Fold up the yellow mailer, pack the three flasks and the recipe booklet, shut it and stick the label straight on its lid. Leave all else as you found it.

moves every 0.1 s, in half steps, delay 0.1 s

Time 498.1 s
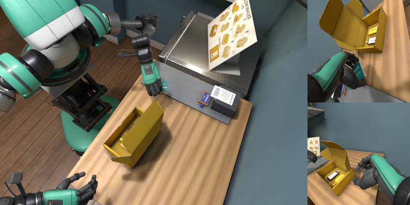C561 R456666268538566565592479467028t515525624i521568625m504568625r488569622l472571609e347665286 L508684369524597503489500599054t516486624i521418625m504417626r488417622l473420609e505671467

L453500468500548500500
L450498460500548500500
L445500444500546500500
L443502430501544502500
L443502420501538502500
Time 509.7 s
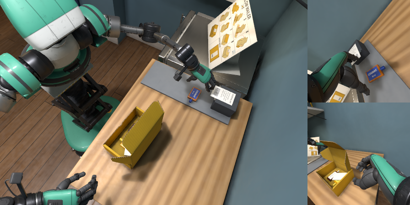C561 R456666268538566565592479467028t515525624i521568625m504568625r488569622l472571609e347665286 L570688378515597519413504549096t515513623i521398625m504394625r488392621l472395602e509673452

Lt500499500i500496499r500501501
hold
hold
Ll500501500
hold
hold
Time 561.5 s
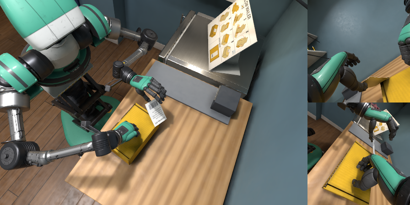C561 R482691313501600500560500580039t515520624i521574625m504573625r487575622l472577609e392672286 L514672345566558452455581537072t515500624i521412625m504413625r488412621l472410609e504685453

R468482524 L543492518502500506500t500504500i500497500m500496500r500496500l500496498
R472494519 L543490520502500506500t500507500i500493500m500492500r500492500l500493497
R486516508 L544490519501498504500t500503500i500496500m500496500r500496500l500498500
R497518502 L546492518501498504500t500506499i500493500m500493500r500493500l500496498
R500504500 L542492516502500506500l500496498
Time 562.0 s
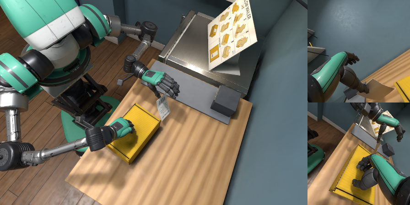C561 R476690317500600500560500580039t515520625i521574625m504574625r487575622l472577609e387673285 L526670350563562454450578538092t515510624i521403625m504403626r488402622l472402606e504680462

R500484497 L526494511i500497500
R500464487 Lt501500500
R506460458 Lt501498500
R514468429e514474499
R520476417 Lt500497501
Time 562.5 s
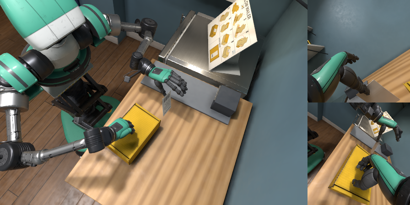C561 R477685313500600500560500580039t515520625i521574625m504574625r487575622l472577609e389670285 L532669352561564454448577538096t516513623i521398625m504398626r488398622l472398604e504678466

R521480414
R520482413 Lt499497501
R517482420 Lt499497500
R511488452 Lt500497500
R504496485 Lt500497500
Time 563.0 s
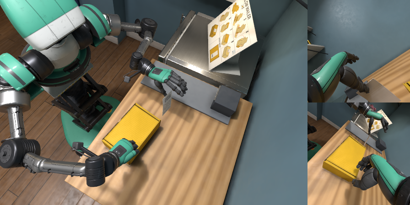C561 R483680290500600501559500580039t515520625i521574625m504574625r487575622l472577609e397664287 L532670352562564454448577538095t515508624i521398625m504398626r488398622l472398604e504678466

R499500498 Lt500497501
hold
hold
Lt500499500
hold
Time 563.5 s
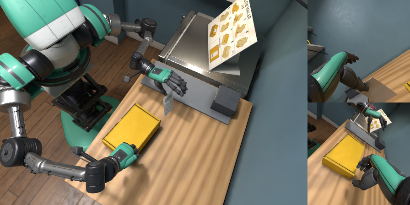C561 R483679288500600500560500580039t515520625i521574625m504574625r487575622l472577609e398663287 L532670352561564454448577538091t515505625i521398625m504398626r488398622l472398604e504678466

hold
hold
hold
hold
hold
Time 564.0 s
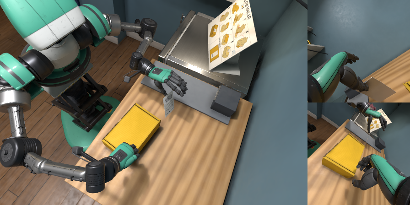C561 R483679288500600500560500580039t515520625i521574625m504574625r487575622l472577609e398663287 L532670352561564454448577538091t515504624i521398625m504398626r488398622l472398604e504678466

hold
B496500500
B486500500
B474500500
B468500500
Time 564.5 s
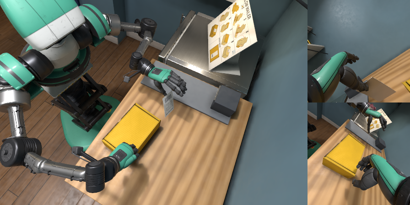C561 R482680288499600500560500580039t515520625i521574625m504574625r487575622l472577609e396663288 L531671353561565455448576539091t515504624i521398625m504398626r488398622l472398604e502678467

B474500500
hold
Lt501500500
hold
hold
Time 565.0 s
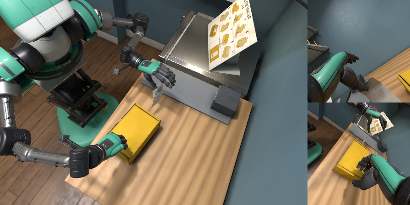C561 R473679295500600499560500580039t515520625i521574625m504574625r487575622l472577609e387663294 L521669360562564454449577538091t515504624i521398625m504398626r488398622l472398604e494678473

hold
hold
hold
hold
Lt499500500
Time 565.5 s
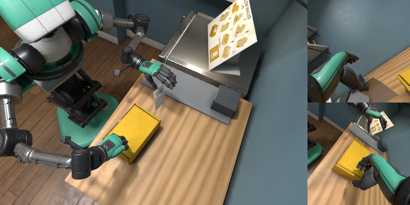C561 R473679295500600500560500580039t515520625i521574625m504574625r487575622l472577609e388663294 L521669360562564454449577538091t516504624i521398625m504398626r488398622l472398604e494678473

hold
hold
hold
hold
hold
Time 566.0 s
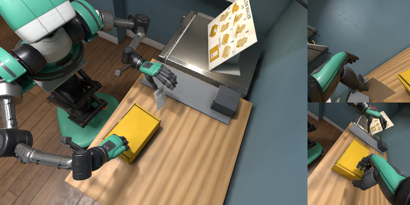C561 R473679295500600500560500580039t515520625i521574625m504574625r487575622l472577609e388663294 L522669360562564454449577538091t515504624i521398625m504398626r488398622l472398604e494678473

hold
hold
hold
hold
hold
